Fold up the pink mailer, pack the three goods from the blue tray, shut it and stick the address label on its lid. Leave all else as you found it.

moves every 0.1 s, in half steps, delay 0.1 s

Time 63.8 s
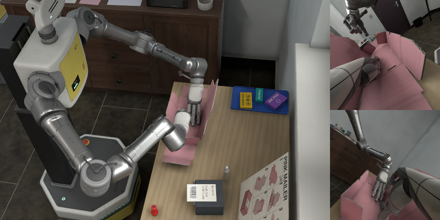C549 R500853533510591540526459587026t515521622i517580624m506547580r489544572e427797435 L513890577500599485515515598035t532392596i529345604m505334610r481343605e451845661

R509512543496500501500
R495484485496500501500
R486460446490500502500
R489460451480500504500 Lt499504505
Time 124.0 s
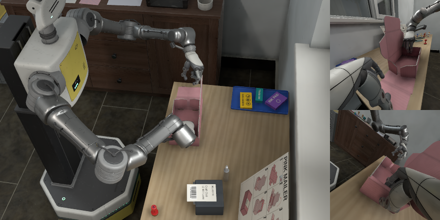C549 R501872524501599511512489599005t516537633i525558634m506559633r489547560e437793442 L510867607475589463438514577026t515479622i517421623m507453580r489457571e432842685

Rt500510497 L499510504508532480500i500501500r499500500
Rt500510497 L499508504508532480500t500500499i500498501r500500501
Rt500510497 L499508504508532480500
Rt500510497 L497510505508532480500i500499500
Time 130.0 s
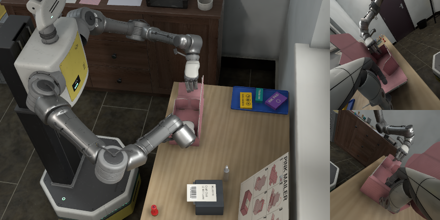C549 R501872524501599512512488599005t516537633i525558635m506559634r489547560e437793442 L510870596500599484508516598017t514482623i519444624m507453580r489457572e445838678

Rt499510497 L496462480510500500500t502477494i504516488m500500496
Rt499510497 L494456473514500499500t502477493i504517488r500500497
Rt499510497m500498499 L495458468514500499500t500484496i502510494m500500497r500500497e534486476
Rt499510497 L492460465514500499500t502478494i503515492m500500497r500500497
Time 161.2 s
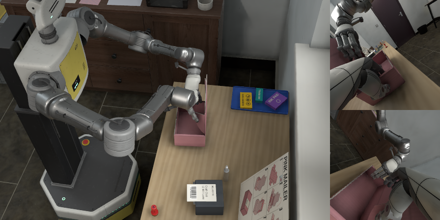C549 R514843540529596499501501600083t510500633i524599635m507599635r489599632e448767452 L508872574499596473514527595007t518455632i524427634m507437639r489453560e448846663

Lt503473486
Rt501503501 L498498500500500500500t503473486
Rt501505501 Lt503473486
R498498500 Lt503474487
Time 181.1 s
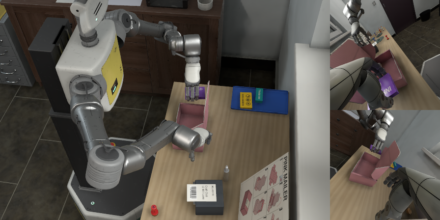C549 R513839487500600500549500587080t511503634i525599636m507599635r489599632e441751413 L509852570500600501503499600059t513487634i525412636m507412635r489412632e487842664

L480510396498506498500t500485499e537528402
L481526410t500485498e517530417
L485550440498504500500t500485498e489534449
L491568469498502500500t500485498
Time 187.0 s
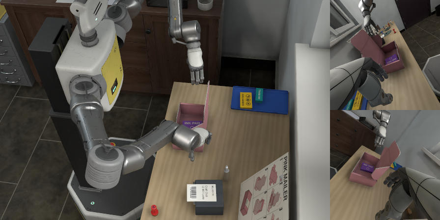C549 R512839487500600500549500587080t511503634i525599636m507599635r489599632e441751413 L517851600500600499481501598043t514479634i525420635m507420635r489419632e488749691

L591500503502462500500
L592498493502462498500
L590498491500462498500
L590498491500460498500
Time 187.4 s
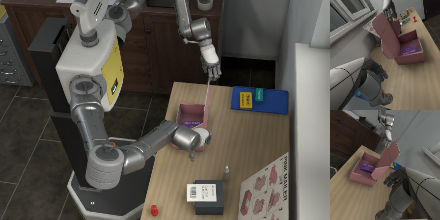C549 R513839487500600500549500587080t511503634i525599636m507599635r489599632e441751413 L537851602499600500453499588043t514479634i525420635m507420635r489419632e492755690

L592498489500460498500
L591498487500462498500
L589498487500462498500e544522466
L587496488502460498500
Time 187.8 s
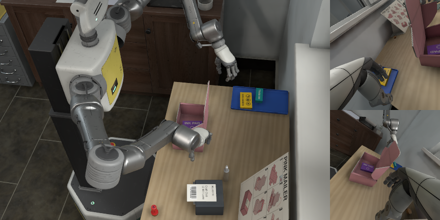C549 R513839487500600500549500587080t511503634i525599636m507599635r489599632e441751413 L556851600499600500431499572043t514479634i525420635m507420635r489419632e499759685

L587496486502460498500
L586496484502462498500
L586496484500462498500
L586498484499460496500
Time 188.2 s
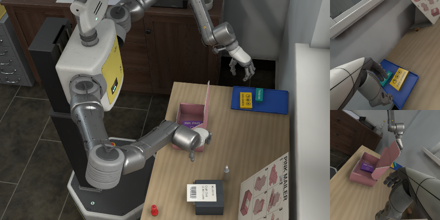C549 R513839487500600500549500587080t511503634i525599636m507599635r489599632e441750413 L574851598499600500414499550043t514479634i525420635m507420635r489419632e508763676

L585502484502460498500e547524441
L576518484502464498500e546528437
L567538486502470498500e542540438
L541560491502480498500e530554457
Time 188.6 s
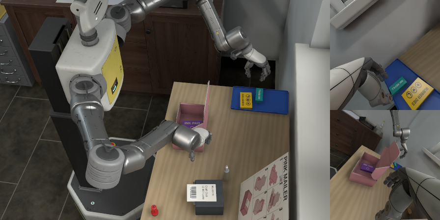C549 R513839487500600500549500587080t511503634i525599636m507599635r489599632e441751413 L591853595499600500403499526043t514479634i525420635m507420635r489419632e516769665

L518570496e518560472
L502556500e509544484
L498528500
hold
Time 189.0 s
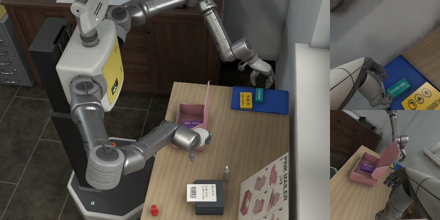C549 R513839487500600500549500587080t511503634i525599636m507599635r489599632e441751413 L596865594499600500402499520043t514479634i525420635m507420635r489419632e518776662

hold
hold
hold
L498520500
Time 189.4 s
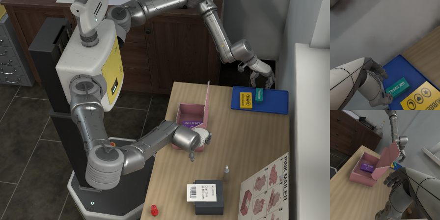C549 R513839487500600500549500587080t511503634i525599636m507599635r489599632e441751413 L596865594500600500402500520043t514479634i525420635m507420635r489419632e518776662

L498542498
L500546498
L500536498
L498530502
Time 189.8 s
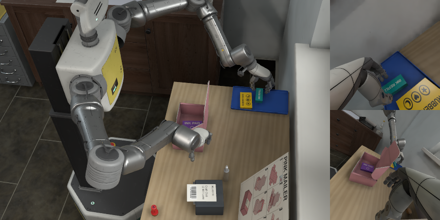C549 R513839487500600500549500587080t511503634i525599636m507599635r489599632e441751413 L596874594500600501402499520043t514479634i525420635m507420635r489419632e519783660

L496528501
L498518500
hold
hold
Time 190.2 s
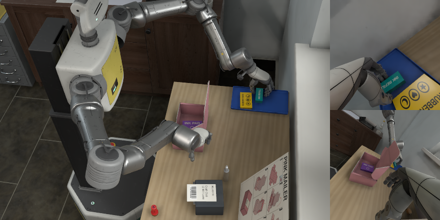C549 R513839487500600500549500587080t511503634i525599636m507599635r489599632e441751413 L596878594500600500402500520044t514480634i525420635m507420635r489419632e519786659

hold
Lt501495500i500503500m500503500r500504500
Lt501494500i500505500m500505500r500505500
Lr500505500
Lt501494500i500505500m500505500r500506500
Lt501495500i500505500m500505500r500506500
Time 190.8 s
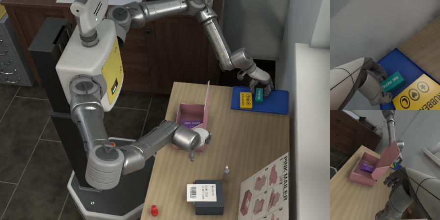C549 R513839487500600500549500587080t511503634i525599636m507599635r489599632e441751413 L596878594500600500402500520035t514476635i525425635m507424635r489424632e519786659

Lt501494500i500505500m500505500r500506500
Lt500497499i500501500m499500500r500501500
Lt501492498i500502499m500500499r500502499
Lt501486497i499505499m500502499r500503499
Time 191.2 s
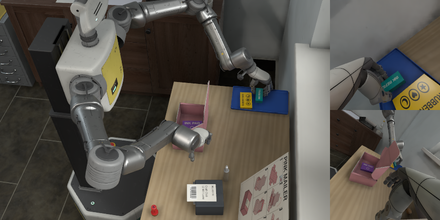C549 R513839487500600500549500587080t511503634i525599636m507599635r489599632e441751413 L596878594500600500402500520031t514475635i525427636m506427635r489428632e519786659

Lt502483496i499508498m500504499r500503499
Lt501484496
Lt501484496m500504499
L498498502t501484497
L498494502t501485497
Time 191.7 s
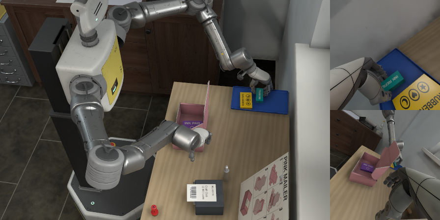C549 R513839487500600500549500587080t511503634i525599636m507599635r489599632e441751413 L596878594500600500402500520029t515473634i525428635m507427635r489428632e519786660

L498492500t501485497
Lt501484496
Lt501484496
Lt501484496
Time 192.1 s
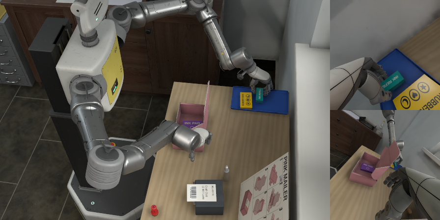C549 R513839487500600500549500587080t511503634i525599636m507599635r489599632e441751413 L596877594500600500402500520029t515473634i525427635m507427635r489428632e519786660

Lt501485496
L498478500t501485496
L498442500t501485496e499458506
L498412500t501485497e500438508
L496404501t500485497e498432509
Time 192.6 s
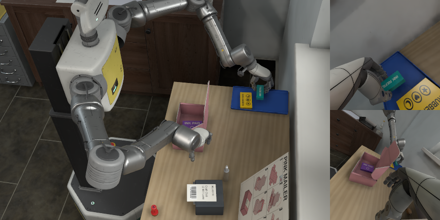C549 R513839487500600500549500587080t511503634i525599636m507599635r489599632e441751413 L596867594500600500402500520029t515473634i525428635m507427635r489428632e518778662

L484410503500506500500t500485497e490436519
L464420506500516500500t500484496e480442531
L443440510500524500500t500484496e472452541
L427468513500532502500t500485496e467468546
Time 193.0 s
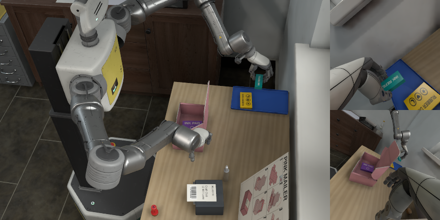C549 R513839487500600500549500587080t511503634i525599636m507599635r489599632e441750413 L590851595501600500404501529029t515473635i525428635m507427635r489428632e514766668

L419492515498538502500t500485496e463478547
L415504514498540502500t500485496
L415506514500540502500t500485496
L415504514500538502500t500485497
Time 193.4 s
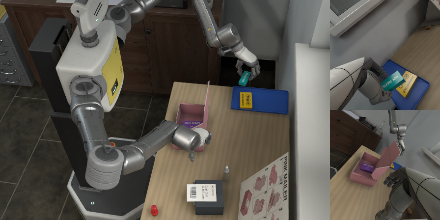C549 R513839487500600500549500587080t511503634i525599636m507599635r489599632e441751413 L573850598501600500416500554029t515473634i525428635m507427635r489428632e506762678

L415504514500538502500t500485497
L413504514500540502500t500485497
L413504512498540502500t500485496e469476525
L410504511498540502500t500485496e472472520
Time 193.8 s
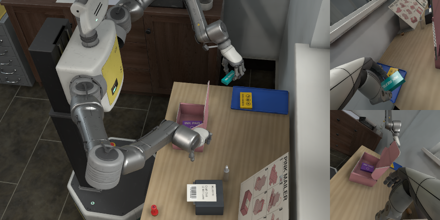C549 R513839487500600500549500587080t511503634i525599636m507599635r489599632e441751413 L556851600501600500434500575029t515473635i525428635m507427635r489428632e498759686

L408502509500538500500t500485496e473468516
L408502509500538502500t500485496e474470514
L408502509500540502500t500485497e477468509
L408500509500540502500t500485497
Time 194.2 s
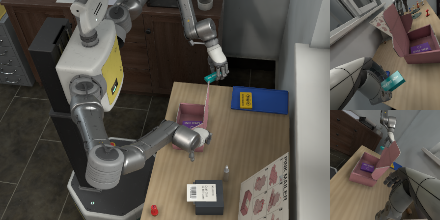C549 R513839487500600500549500587080t511503634i525599636m507599635r489599632e441751413 L537851602501600500457500590029t515473634i525428635m507427635r489428632e491753690

L408500507500540502500t499485497
L409502503500538502500t499485496
L416502481500536502500t499485496e508482488
L432502451500534502500t499485496e535496474
